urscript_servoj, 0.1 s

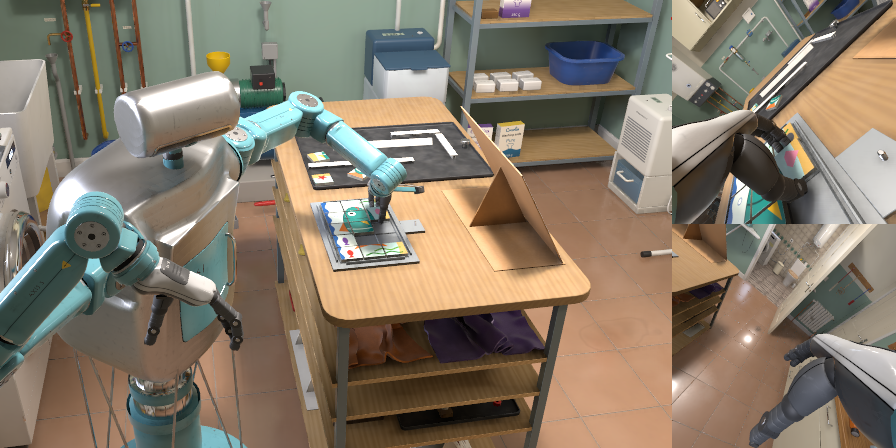R joints -2 92 65 113 110 -100 9, 360 -400 363, 0 0 -100, 92 38 0, 96, tips 15 -12 123, 21 106 124, 4 106 125. L joints 80 85 -90 104 56 -108 143, 335 595 28, -8 13 -99, 52 -84 -15, 52, tips 15 -12 124, 24 -80 125, 7 -80 125. Torso joints 241. Base. Camera 823 -1108 1050, -29 81 -52, 94 35 2
servoj([-0.0384, 1.5979, 1.1332, 1.9677, 1.9206, -1.7377, 0.1626]) # right
rq_move(0) # right
set_thumb([0.015, -0.012, 0.123]) # right
set_index([0.021, 0.106, 0.124]) # right
set_middle([0.004, 0.106, 0.125]) # right
servoj([1.3994, 1.4860, -1.5683, 1.8187, 0.9717, -1.8797, 2.4899]) # left
rq_move(116) # left
set_thumb([0.015, -0.012, 0.124]) # left
set_index([0.024, -0.080, 0.125]) # left
set_middle([0.007, -0.080, 0.125]) # left
set_torso([0.241])
set_base([0.000, 0.000, 0.0000])

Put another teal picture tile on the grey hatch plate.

servoj([1.4023, 1.4847, -1.5652, 1.8187, 0.9725, -1.8858, 2.4867]) # left
rq_move(104) # left
set_thumb([0.015, -0.009, 0.124]) # left
set_index([0.024, -0.082, 0.125]) # left
set_middle([0.007, -0.082, 0.125]) # left
set_base([0.000, 0.000, -0.0001])
